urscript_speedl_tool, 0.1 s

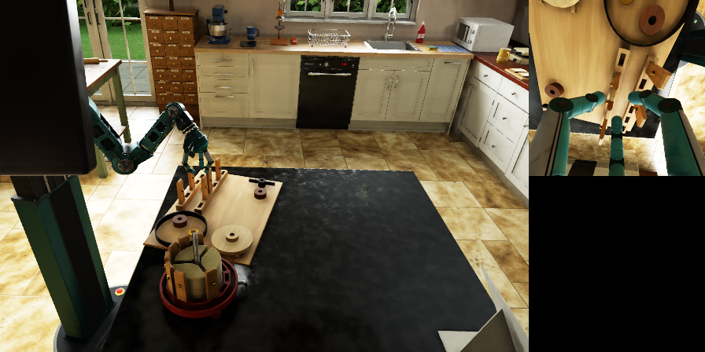R -236 770 1294, 7 100 6, -86 4 50, 41, tips 0 -29 152, 25 14 152, -25 14 152. Base. Camera 952, 1 53 85, 100 -2 0

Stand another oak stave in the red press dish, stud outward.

speedl(in_tool([-0.106, 0.204, 0.049, -0.17, -0.22, -0.65]), a=5)
rq_move(184)
set_thumb([0.000, 0.000, 0.000])
set_index([0.000, 0.000, 0.000])
set_middle([0.000, 0.000, 0.000])
set_base([0.000, 0.000, 0.00])
